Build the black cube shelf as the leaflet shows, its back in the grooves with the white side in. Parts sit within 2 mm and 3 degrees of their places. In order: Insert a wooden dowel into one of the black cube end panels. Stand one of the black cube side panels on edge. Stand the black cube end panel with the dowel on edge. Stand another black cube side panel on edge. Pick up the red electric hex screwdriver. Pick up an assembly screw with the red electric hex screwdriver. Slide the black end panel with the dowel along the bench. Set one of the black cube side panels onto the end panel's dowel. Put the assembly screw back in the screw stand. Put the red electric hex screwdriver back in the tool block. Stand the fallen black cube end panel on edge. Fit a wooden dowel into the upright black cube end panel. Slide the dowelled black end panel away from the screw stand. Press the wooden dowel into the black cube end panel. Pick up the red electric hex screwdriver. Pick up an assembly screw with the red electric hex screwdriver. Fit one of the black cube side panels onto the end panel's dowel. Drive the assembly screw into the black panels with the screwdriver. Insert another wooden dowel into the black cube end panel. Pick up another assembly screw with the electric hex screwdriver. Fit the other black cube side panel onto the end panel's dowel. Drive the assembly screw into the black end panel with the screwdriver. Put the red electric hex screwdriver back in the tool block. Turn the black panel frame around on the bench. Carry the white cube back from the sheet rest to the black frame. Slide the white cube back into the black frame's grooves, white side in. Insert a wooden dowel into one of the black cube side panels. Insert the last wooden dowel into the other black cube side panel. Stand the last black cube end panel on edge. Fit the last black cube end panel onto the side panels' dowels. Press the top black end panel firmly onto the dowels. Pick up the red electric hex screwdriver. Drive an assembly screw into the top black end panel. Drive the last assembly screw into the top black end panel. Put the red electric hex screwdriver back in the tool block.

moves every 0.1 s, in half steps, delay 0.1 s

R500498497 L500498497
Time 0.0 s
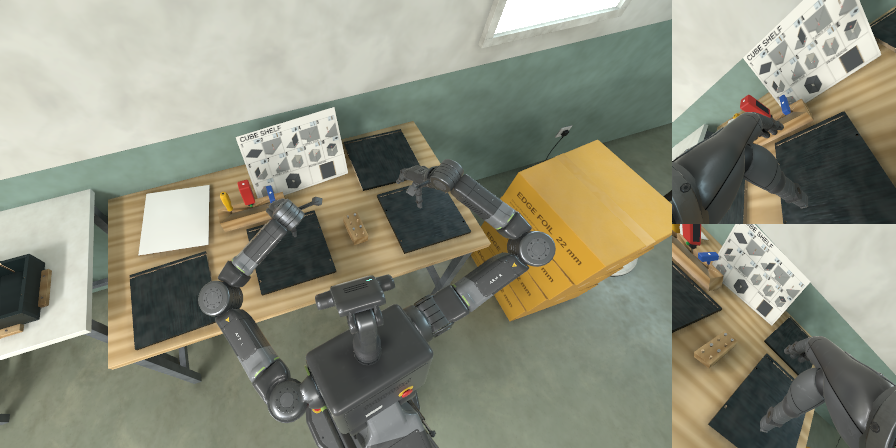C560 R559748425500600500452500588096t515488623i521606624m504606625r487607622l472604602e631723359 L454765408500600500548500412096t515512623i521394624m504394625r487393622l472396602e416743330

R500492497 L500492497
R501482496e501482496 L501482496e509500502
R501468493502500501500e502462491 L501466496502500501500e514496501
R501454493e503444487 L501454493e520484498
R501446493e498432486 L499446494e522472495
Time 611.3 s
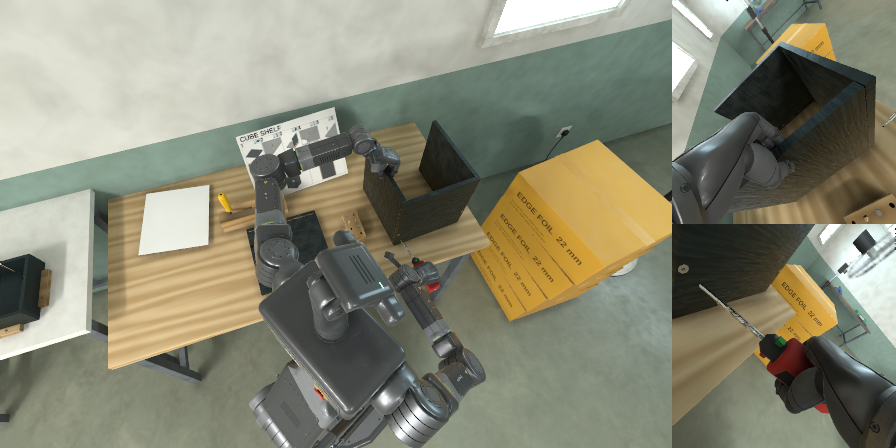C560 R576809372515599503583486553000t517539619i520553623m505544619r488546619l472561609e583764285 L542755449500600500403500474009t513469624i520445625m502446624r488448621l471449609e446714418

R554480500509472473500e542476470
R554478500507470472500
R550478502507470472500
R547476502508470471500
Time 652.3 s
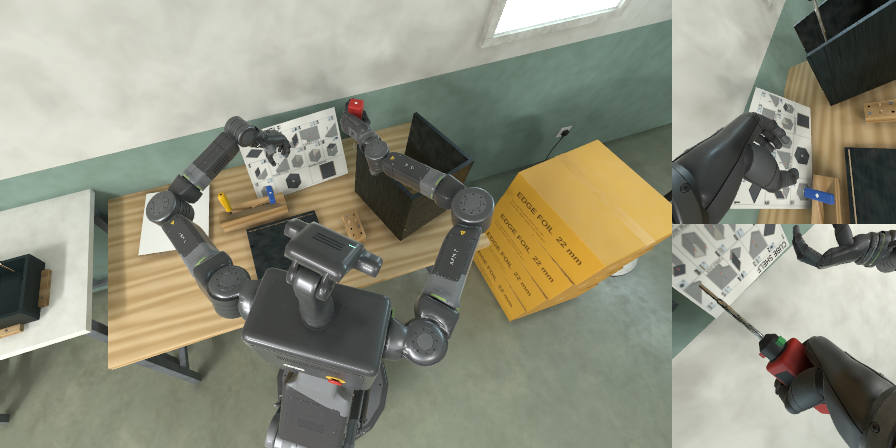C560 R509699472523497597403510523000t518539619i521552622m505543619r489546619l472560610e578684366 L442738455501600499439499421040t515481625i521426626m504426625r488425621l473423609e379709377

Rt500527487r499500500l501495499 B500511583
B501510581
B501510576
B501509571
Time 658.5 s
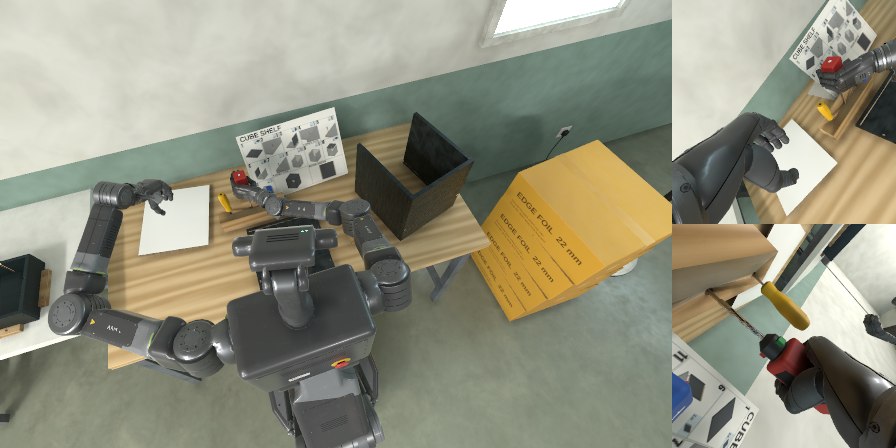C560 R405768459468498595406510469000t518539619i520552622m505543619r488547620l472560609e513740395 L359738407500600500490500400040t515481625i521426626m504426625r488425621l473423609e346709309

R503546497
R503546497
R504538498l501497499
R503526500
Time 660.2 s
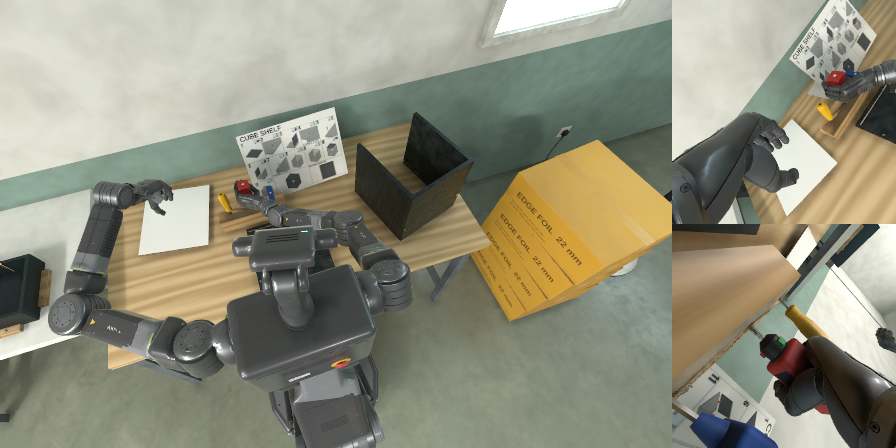C560 R406781459469498595405511470000t518535619i519555622m505546619r488550619l471562609e508746389 L359738407500600500490500400040t515481625i521426626m504426625r488425621l473423609e346709309

Rt497473504i502527502m500523504r500523502l502520499
R503496497t498473502i501523501m499522503r500523501l501518499
Rt499480501i501518501m499521502r500523500l501516498
Rt500487501i500513501m499523501r500518500l500513498
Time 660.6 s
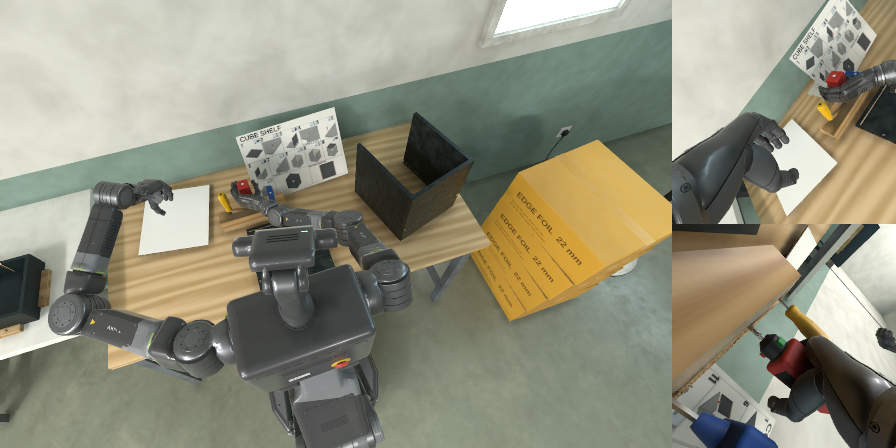C560 R406781459469498595405511470053t515509624i521582625m505571624r488575622l473583609e508746389 L359738407500600500490500400040t515481625i521426626m504426625r488425621l473423609e346709309

Rt500494500i500508500r500513500
Rt500499500m500509500
Rt500502500
hold
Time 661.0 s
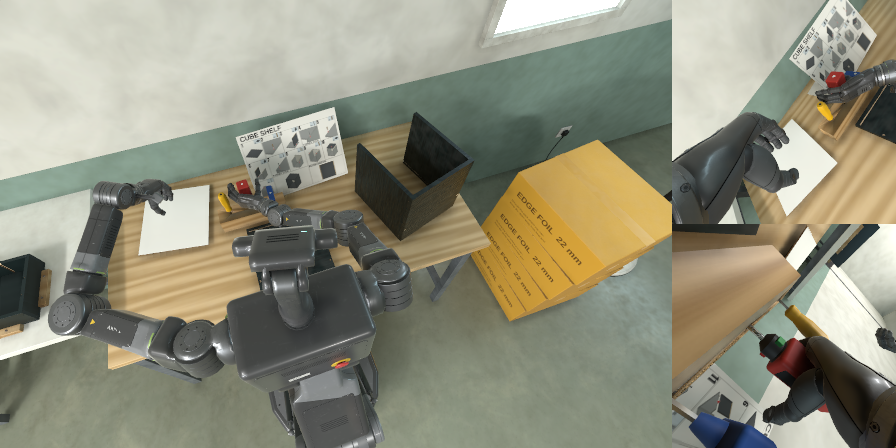C560 R406781459469498595405511470082t515497624i521594625m504593625r488594622l472596607e508746389 L359738407500600500490500400040t515481625i521426626m504426625r488425621l473423609e346709309

hold
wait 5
R510498475t500505500i500494500m500495500r500496500l500498501e519504502 L511496506502502501500t500502500i500498500m500498500r500498500l500498500
R519498448t500511500i500488500m500490500r500490500l500493503 L518494512502506504500
R531500417499500502500t500512500i500487500m500488500r500489500l500491502 L528490523502510504500
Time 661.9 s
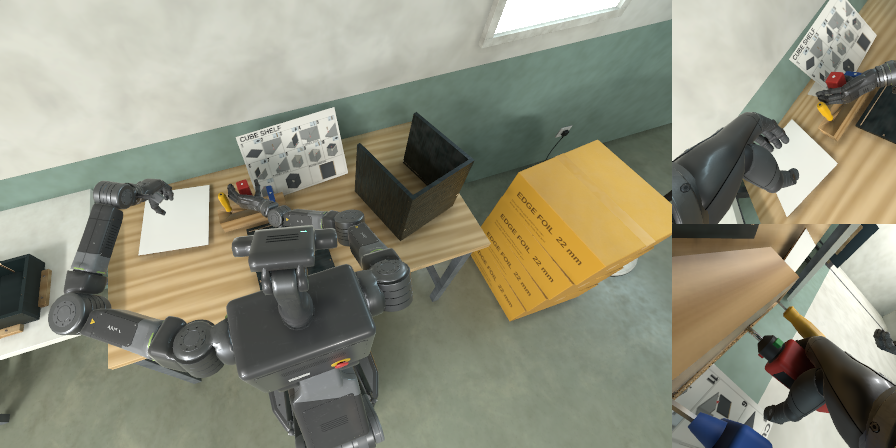C560 R406781458469498595405511470078t515500624i521593625m504593626r488594622l472596607e509746389 L359738408500600500490500400041t515481625i521425626m504425625r488425621l473423609e346709309

R541494405497502503500t500511500i500488500m500488500r500489500l500489501e574526498 L534488528502512507500
R557482404489506504500t500509500i500495500m500495500r500495500l500490500e582514504 L538488533502512507500
R570470420481512508500t500503500i500496500m500495500r500495500l500495500e583500508 L538490533504512508500
R578458448472518509500t500503500i500501500r500496500l500497500 L538490533505512507500
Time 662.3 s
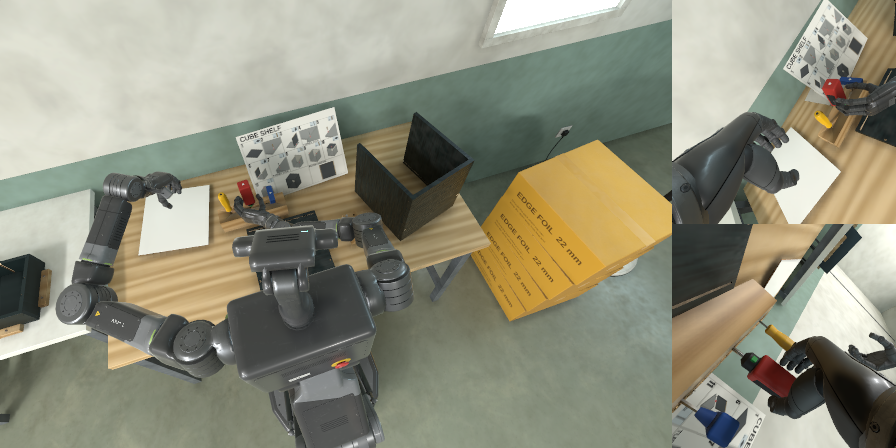C560 R415780439472502596404507471049t515515624i521578625m504579626r488581622l472581609e523750389 L365736414496600501482501402044t515483625i521424626m504424625r488423621l473422609e348709315

R578454470468520510500i500498500 L538490533505512507500
R575450486467522512500t501513498i500492499m500496499 L538490533502512507500
R574452491469522513500t500502500i500499500m500499500 L536490532502512507500
R575450493467522512500t500498500i500501500 L538490533505514507500
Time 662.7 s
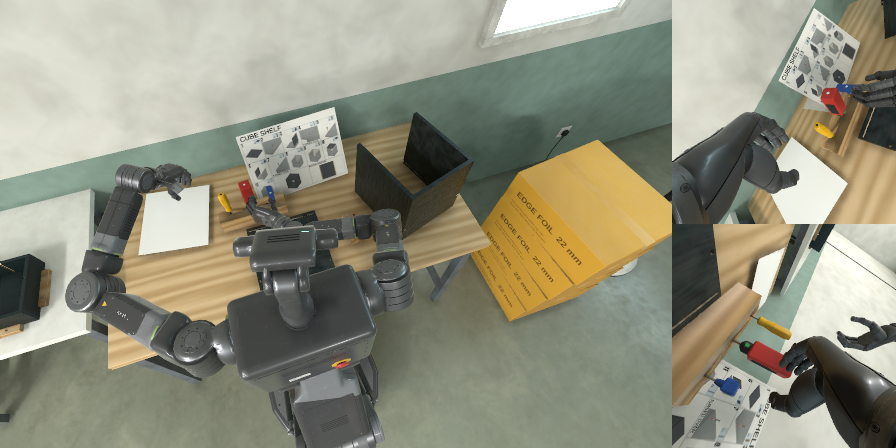C560 R430772434483521596401496484037t515522624i521573625m504575625r488577622l472579609e537748391 L372735421492600504474502403044t515483625i521424626m504424625r488423621l473422609e351708322

R575450493467522512500 L538490533505514507500
R573448495467522512500m500501500e549468509 L538490533505512507500
R573452495467522512500e549466506 L536488532502512507500
R573450495468522510500e549464506 L536488532504512508500
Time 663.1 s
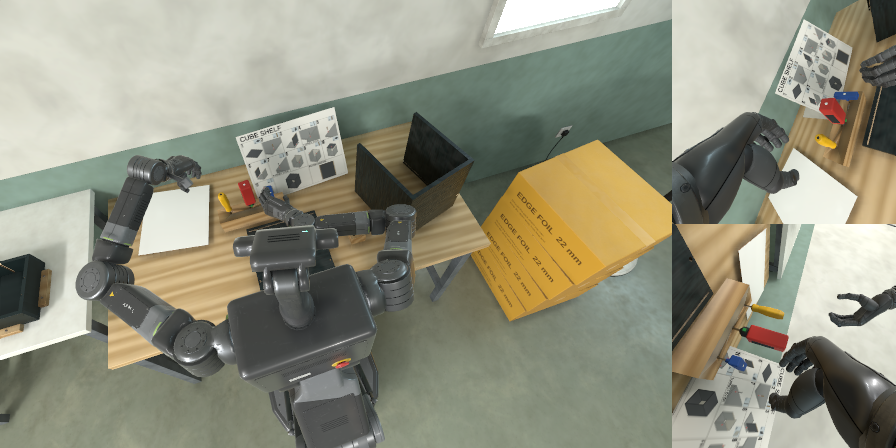C560 R442765432493539592401487498043t515518624i521576625m504576626r488577622l472579609e548743392 L377734427489599507466503406044t515483625i521424626m504424625r488423621l473422609e354708329

R575452493467522512500e550466502 L538488533504514508500
R575452493467522512500 L539492531505512507500
R575450496467522512500 L537490530503512505500
R573450495467522512500 L536490532503512505500
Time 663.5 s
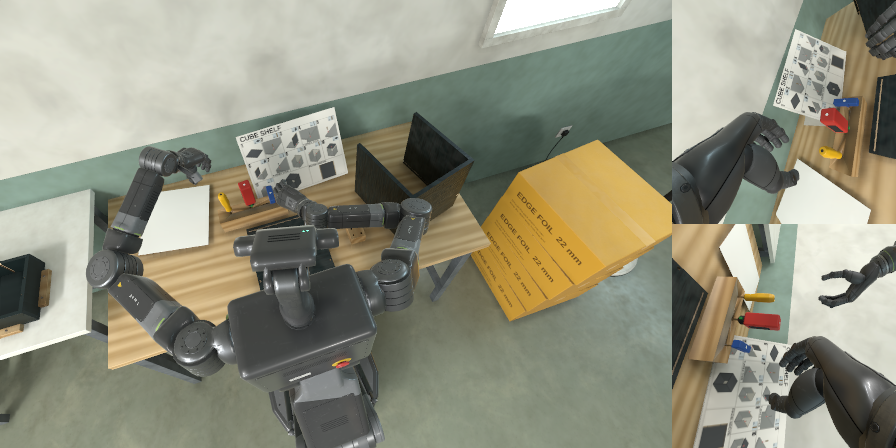C560 R459756431502560580404480518043t515518624i521576625m504576625r488577622l472579609e558736393 L385732434484598511458503409044t515483625i521424626m504424625r488423621l473421609e359707336

R573452495467522512500 L536488532504514508500
R572452497467520512500 L536490532504514508500
R574452498468520510500 L535490530505512507500
R575452496468522510500 L535490530503512505500
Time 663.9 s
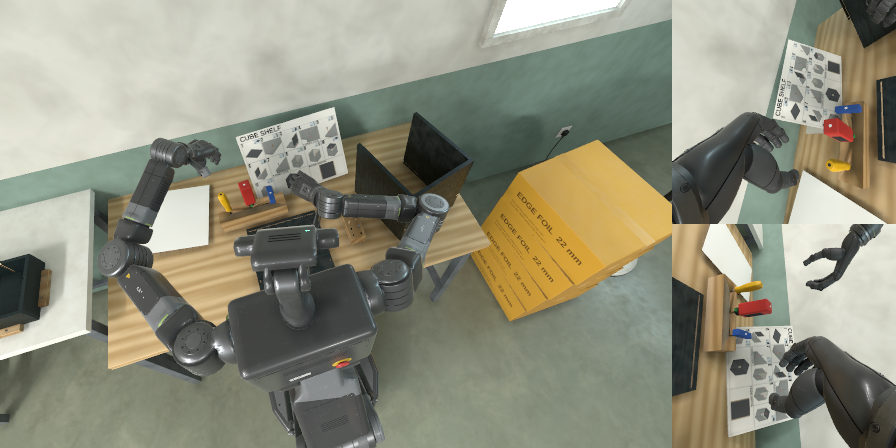C560 R473748430507576564409479535044t515518624i521576625m504576625r488577622l472579609e568729392 L391730441481597514449503414044t515483625i521424626m504424625r488423621l473422609e364706342

R573454495467522512500 L535490530503512505500
R573454495467522512500e553450479 L535490530504512508500
R575454496466520511500 L533490532505512507500
R575452496466520511500 L533488532505514507500e535484530
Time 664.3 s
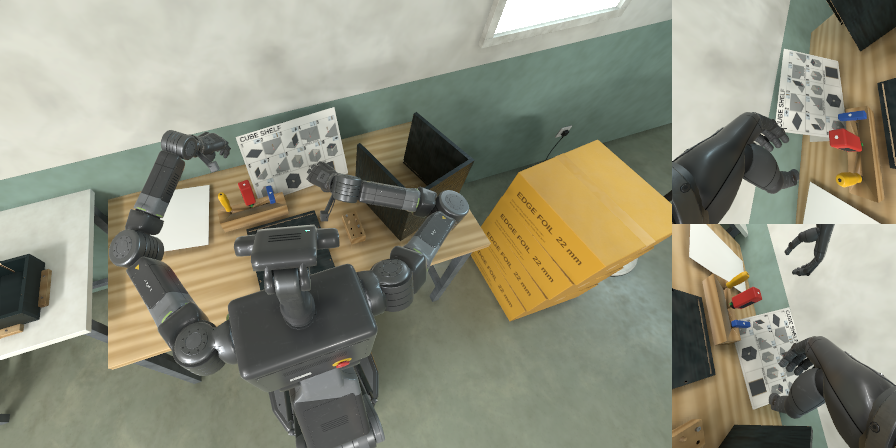C560 R487740429509589545417481552044t515518624i521576625m504576625r488577622l472579609e578721388 L398729447478596518443502418044t515483625i521424626m504424625r488423621l473421609e370704348

R575454496467522512500 L535490530503514505500
R573454495467522512500 L535490530504512508500
R575454496467522512500 L535490530504512508500
R575454496467520512500 L532490531505512507500
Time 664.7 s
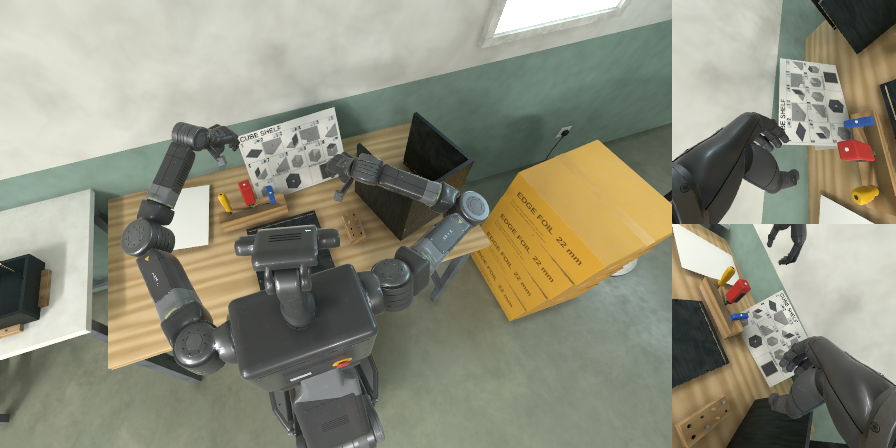C560 R502731428506597524426488567044t515518624i521576625m504576625r488577622l472579609e588713382 L405727454475594522436501423044t515483625i521424626m504424625r488423621l473421609e377702354

R572456497468520510500 L531490528503512505500
R559464496472516509500 L525492523503510505500
R542472495479512506500 L519492518502508504500
R522484495487506503500 L508496509
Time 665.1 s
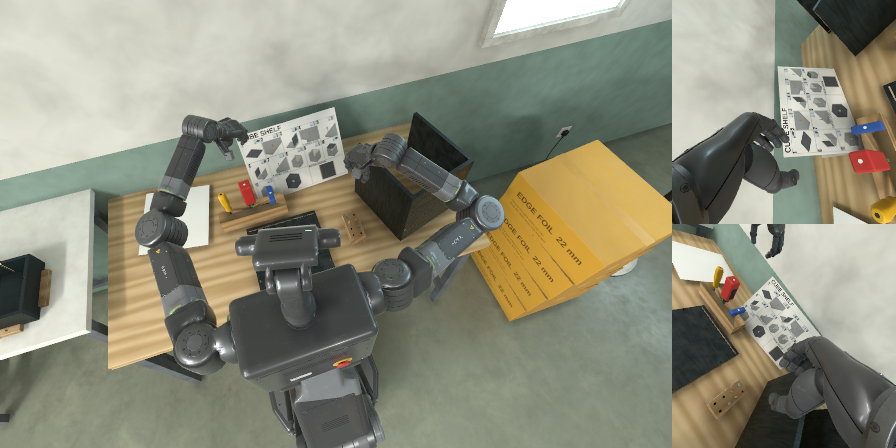C560 R515724427501600503436498576044t515518624i521576625m504576625r488577622l472579609e594708375 L411726460473593526430500428044t515483625i521424626m504424625r488423621l473421609e385700359

hold
hold
R497498497
hold
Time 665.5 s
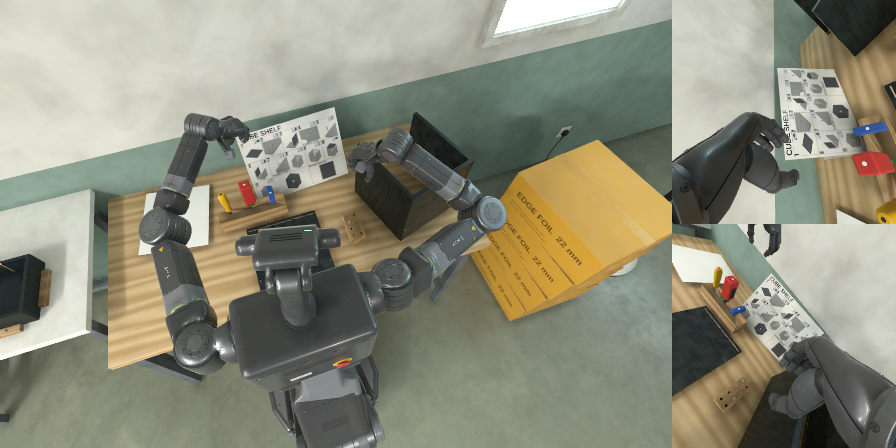C560 R517723426500600500437500578044t515518624i521576625m504576625r488577622l472579609e595707374 L411726461473593526429499429044t515483625i521424626m504424625r488423621l473421609e387699361

hold
hold
R497500497 L495498496
R495500496
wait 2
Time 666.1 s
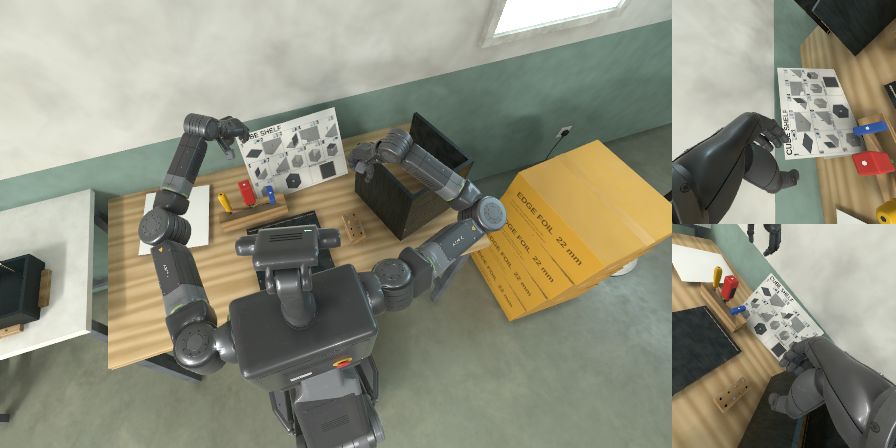C560 R517723427500600500437500578044t515518624i521576625m504576625r488577622l472579609e595707374 L411726461473593526429499429044t515483625i521424626m504424625r488423621l473421609e387699360

hold
hold
B500497499
B500492498
B500486497
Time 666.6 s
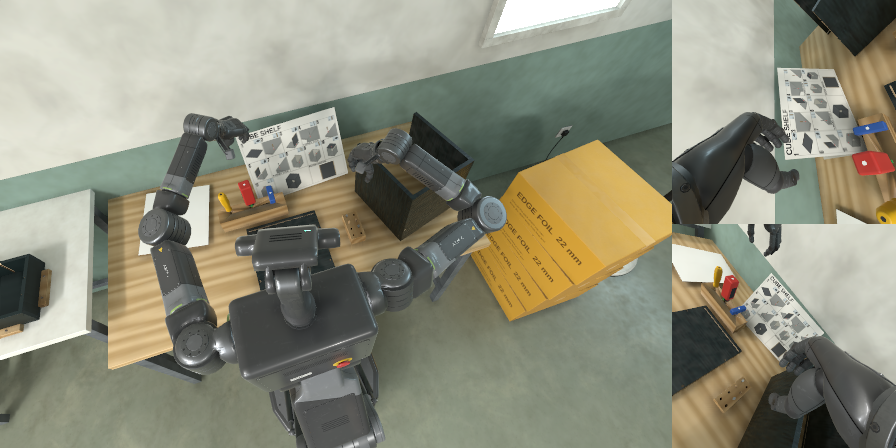C560 R517723426500600500437500578044t515518624i521576625m504576625r488577622l472579609e595707374 L411726461474593526429500429044t515483625i521424626m504424625r488423621l473421609e387699361

B501480496
B501474494
B501468492
B500463491
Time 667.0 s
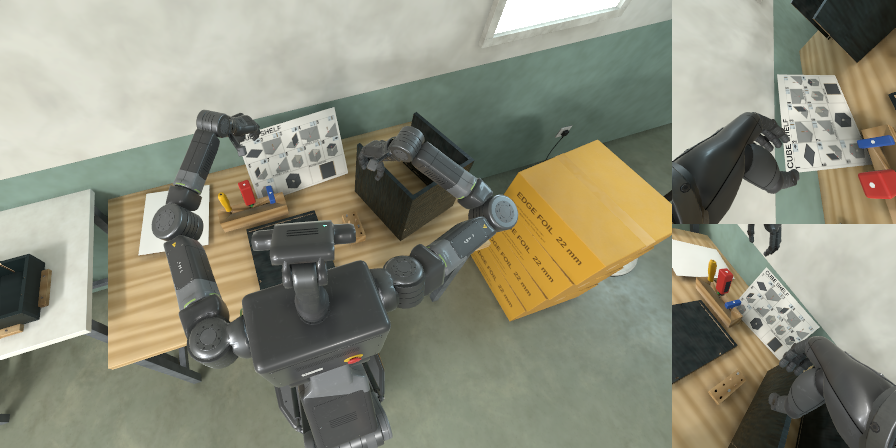C560 R527723429500600500438500579044t515518624i521576625m504576625r488577622l472579609e603707376 L422726465474593526428500430044t515483625i521424626m504424625r488423621l473421609e395699364

B501457490
B501453489
B501448488
B500445487
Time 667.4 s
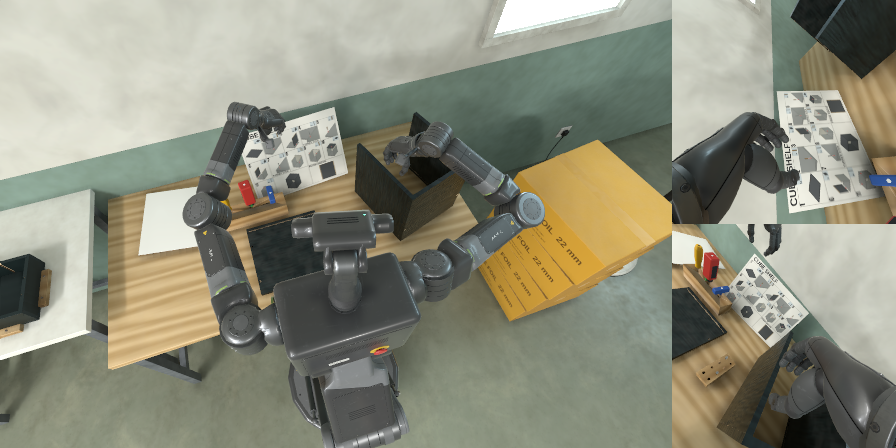C560 R548723433500600500441500580044t515518624i521576625m504576625r488577622l472579609e622707378 L444726473475593527426500432044t515483625i521424626m504424625r488423621l473421609e413699372

B501442486
B501440485
B501438485
B500435485
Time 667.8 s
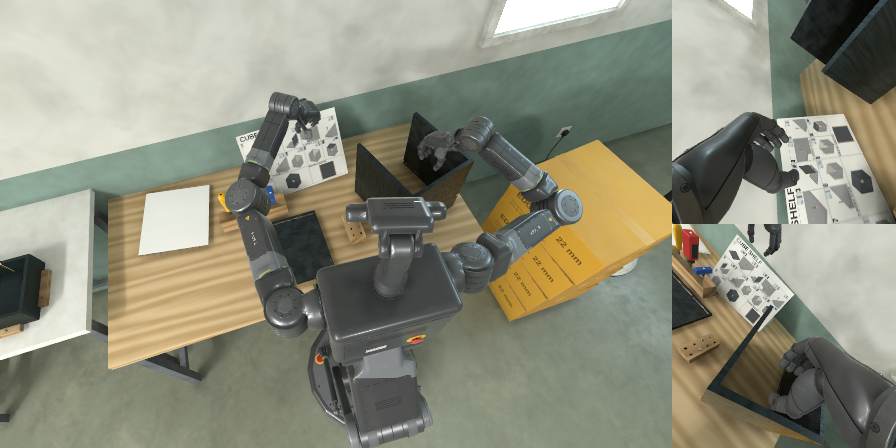C560 R576723439500600500444500583044t515518624i521576625m504576625r488577622l472579609e646707380 L474726482476593528424500435044t515483625i521424626m504424625r488423621l473421609e438699383

B501434485
B501434484
B501435484
B500435485
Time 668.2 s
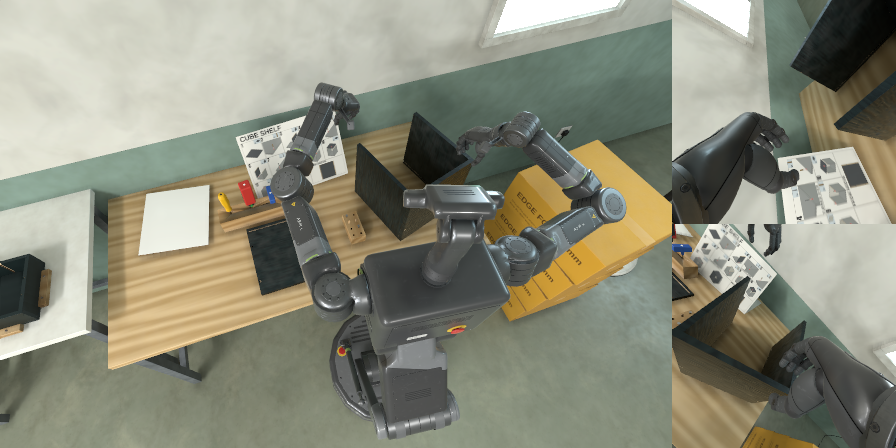C560 R604723443500600500447500585044t515518624i521576625m504576625r488577622l472579609e675707381 L503726490477593529421499438044t515483625i521424626m504424625r488423621l473421609e467699393

B501437486
B501440486
B501443486
B501446487
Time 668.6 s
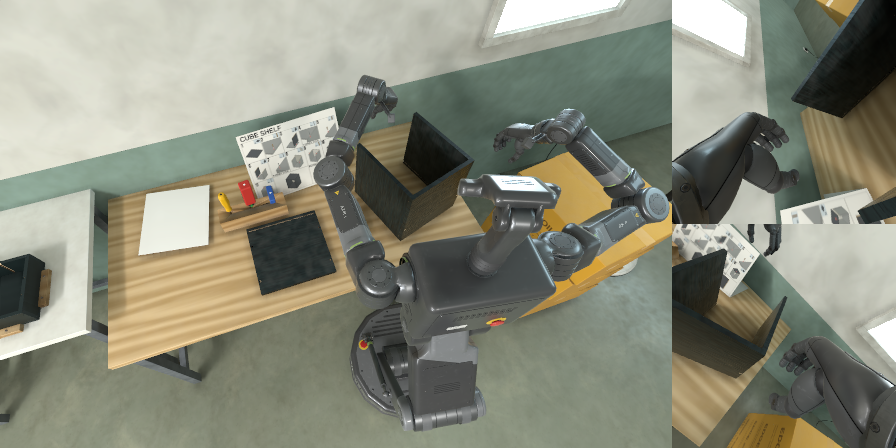C560 R638723446500600500451500587044t515518624i521576625m504576625r488577622l472579609e703707382 L540726498478593530418499442044t515483625i521424626m504424625r488423621l473421609e495699402

B501448488
B501453489
B500457490
B500463491
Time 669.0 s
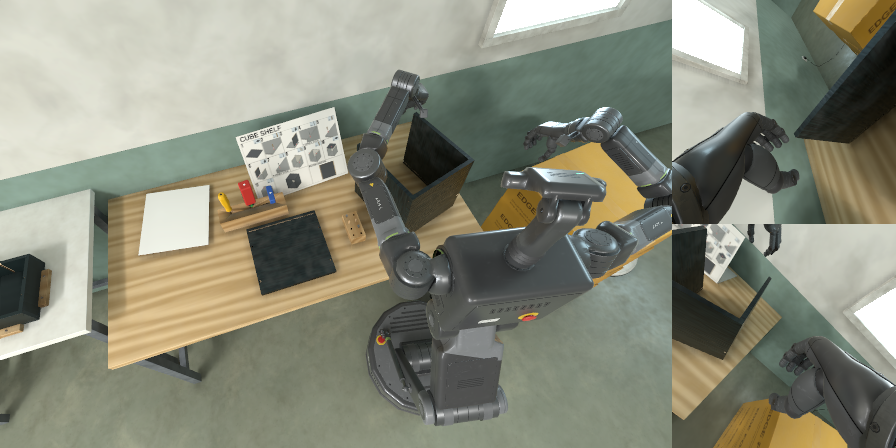C560 R662723448500600500454500589044t515518624i521576625m504576625r488577622l472579609e726707381 L566726503479593531416499445044t515483625i521424626m504424625r488423621l473421609e519699409

B501468492
B501474494
B501480495
B500486497
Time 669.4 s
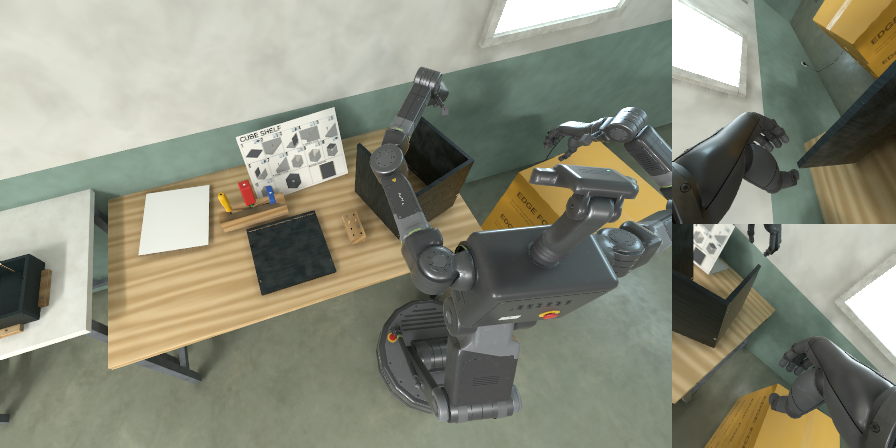C560 R677723448500600500456500590044t515518624i521576625m504576625r488577622l472579609e740707380 L582726505480593531415499447044t515483625i521424626m504424625r488423621l473421609e534699413

B500492498
hold
hold
hold
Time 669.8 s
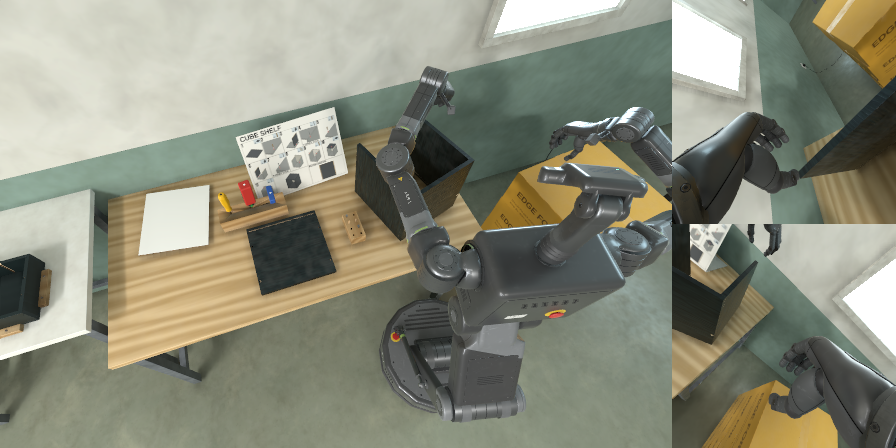C560 R680723448500600500457500590044t515518624i521576625m504576625r488577622l472579609e745707380 L586726506480593531415499447044t515483625i521424626m504424625r488423621l473421609e539699413

hold
hold
hold
hold
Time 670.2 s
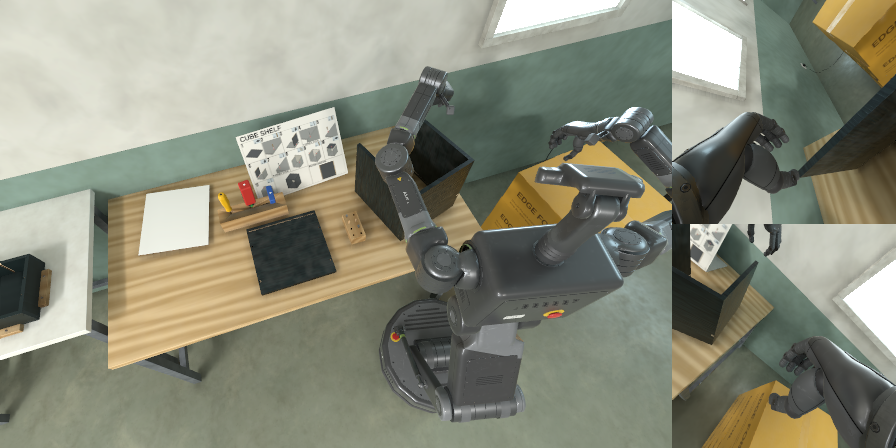C560 R680723448500600500457500590044t515518624i521576625m504576625r488577622l472579609e745707379 L585726506480593531415500447044t515483625i521424626m504424625r488423621l473421609e539699414

hold
hold
R475500493500498500500 L497500497
R450504488 L500504497
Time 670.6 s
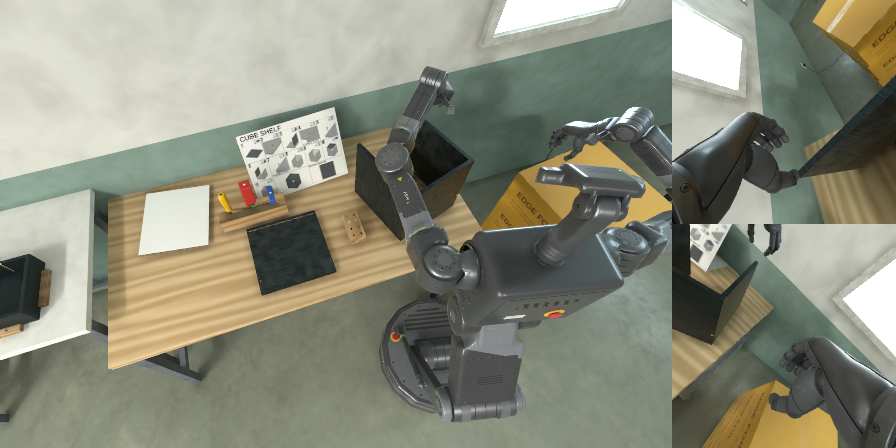C560 R680723448500600500457500590044t515518624i521576625m504576625r488577622l472579609e745707379 L585726506480593531415500447044t515483625i521424626m504424625r488423621l473421609e539699414

R419508483500494500500 L500508497
R400510481500494500500 L497510497
R387512478500492500500 L497510497
R385514477500494500500 L497510497
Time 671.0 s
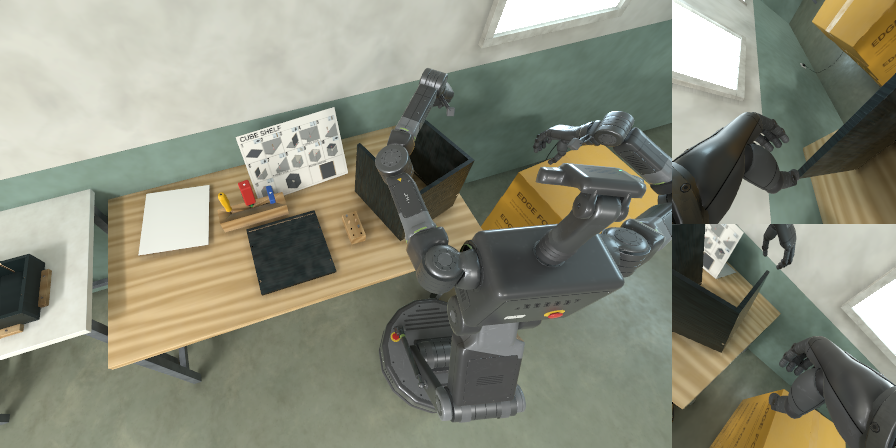C560 R668725446500600500454500589044t515518624i521576625m504576625r488577622l472579609e740709388 L586727506480593531415500447044t515483625i521424626m504424625r488423621l473421609e539700413

R385512477500492500500 L498510496
R388512476500492500500 L498510496
R388512476501492498500 L498510496
R390512478501494498500e415504570 L498510496
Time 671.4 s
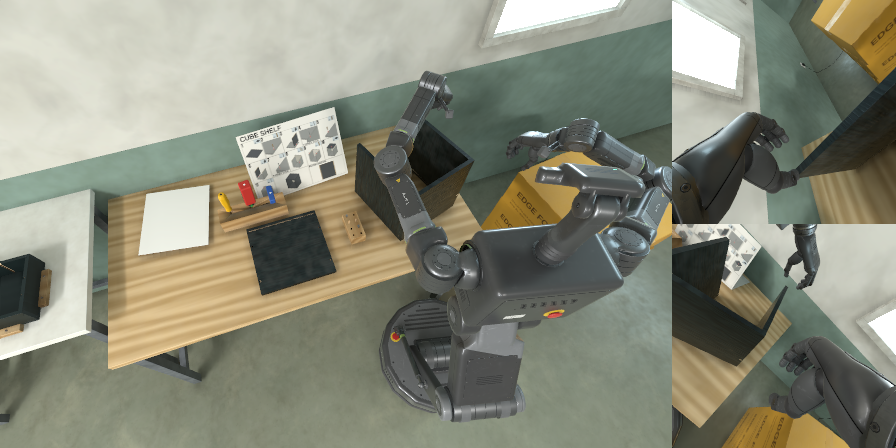C560 R643728441500600499449501586044t515518624i521576625m504576625r488577622l472579609e727712403 L585730506480593531415499447044t515483625i521424626m504424625r488423621l473421609e538702413

R387512478500494500500e414502565 L498510496
R388512479500492500500 L497510497
R388512476502492501500 L498510499
R388514476502492501500 L500510497
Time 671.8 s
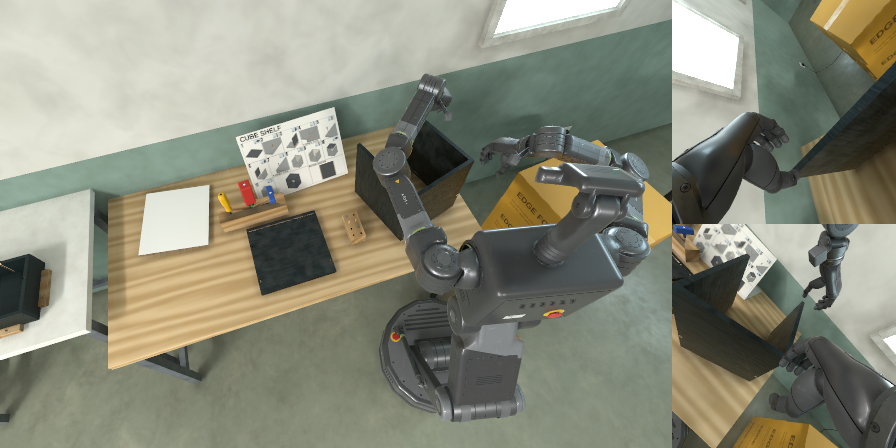C560 R622731437501600500445501584044t515518624i521576625m504576625r488577622l472579609e710713416 L585732506480593531415500447044t515483625i521424626m504424625r488423621l473421609e538703413

R390512478502494501500 L500510497
R390512478500494500500 L498510496
R390512478500492500500 L497512497
R388514476500492500500 L500512497
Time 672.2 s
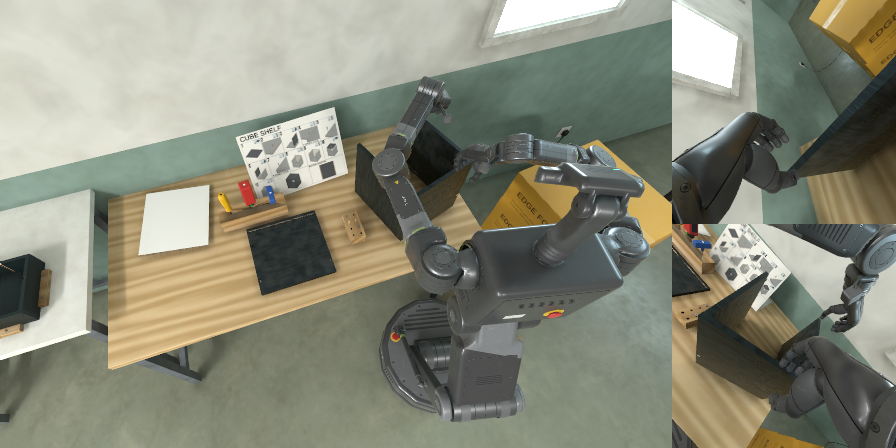C560 R601734434501600500442500581044t515518624i521576625m504576625r488577622l472579609e690714424 L585735506480593531415500447044t515483625i521424626m504424625r488423621l473421609e537704413

R390512478502492501500 L500510497
R395512477502494501500e405494506 L501508496
R413510481502494501500 L500506497
R434506486 L500506497
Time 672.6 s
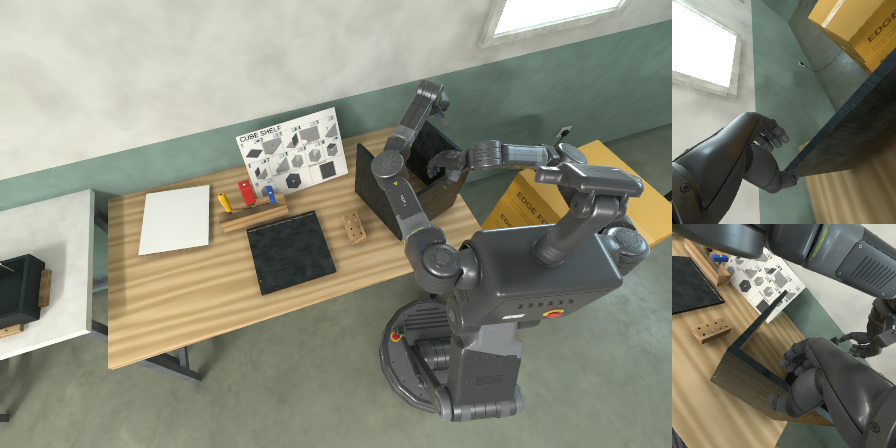C560 R580737429501600500437501578044t515518624i521576625m504576625r488577622l472579609e670714426 L585737506480593531415500447044t515483625i521424626m504424625r488423621l473421609e537706413

R465502492
R488500496
hold
hold
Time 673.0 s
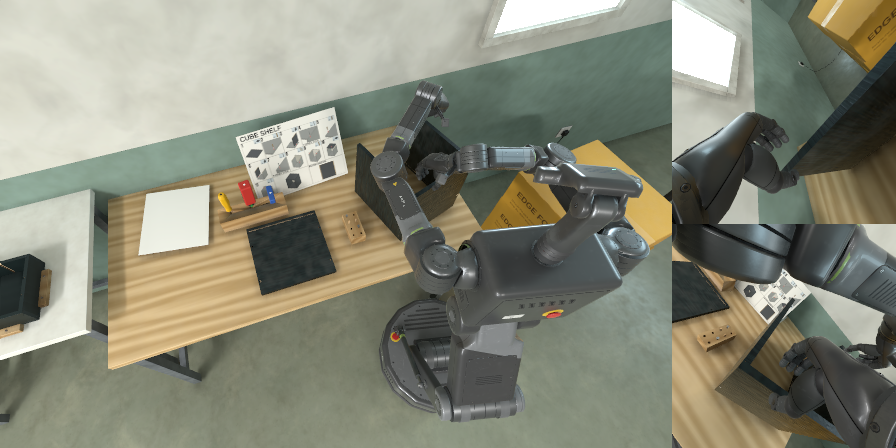C560 R573738428501600500437500577044t515518624i521576625m504576625r488577622l472579609e662713426 L584738506480593531415500447044t515483625i521424626m504424625r488423621l473421609e537706413

hold
L503498497
R504496498 L505496497
hold
hold
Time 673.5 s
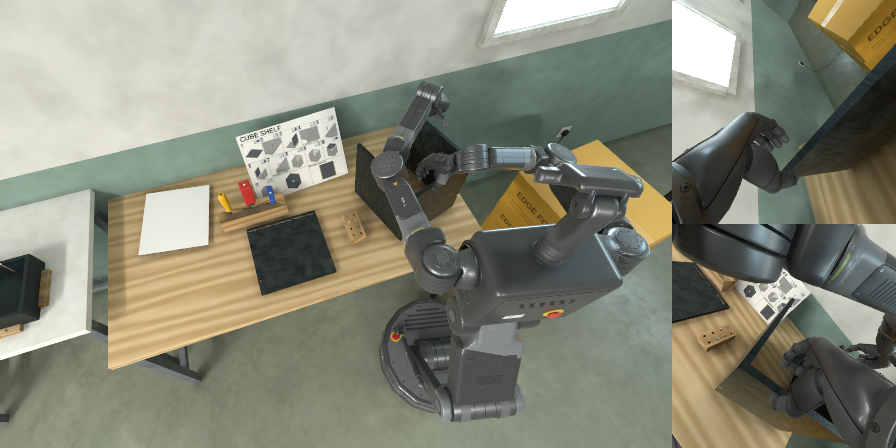C560 R573738428500600500437500577044t515518624i521576625m504576625r488577622l472579609e662713426 L585738506480593531415500447044t515483625i521424626m504424625r488423621l473421609e537706413

hold
L501498498
hold
L501498498501500498500
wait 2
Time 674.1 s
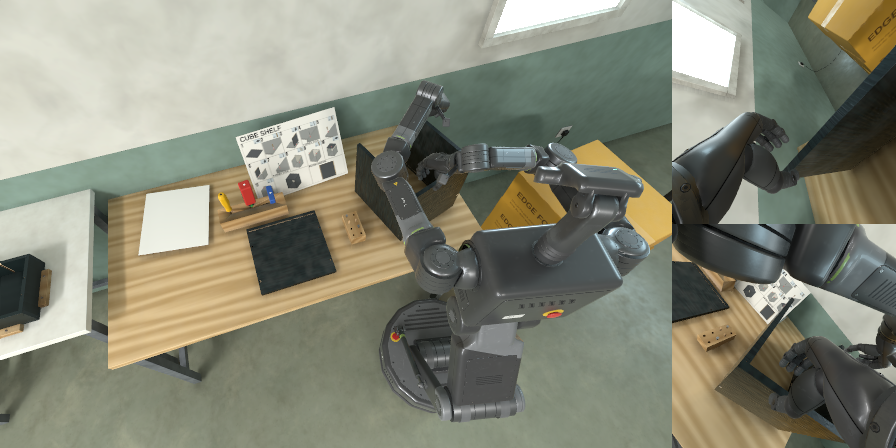C560 R573737428500600500437500577044t515518624i521576625m504576625r488577622l472579609e663713426 L585738506480593531415500447044t515483625i521424626m504424625r488423621l473421609e537706413

hold
hold
R503512497499498502500r499497500l500497500 L503510497t500497500i500501500m500501500r500503500l500503500
R503526497t500509499i500496500m500497499 L503526497t501491498i500504499m500502499
R504544498t500502500i500499500m500497500 L503544497t500497500i500503500m500502500r500502500l500501500
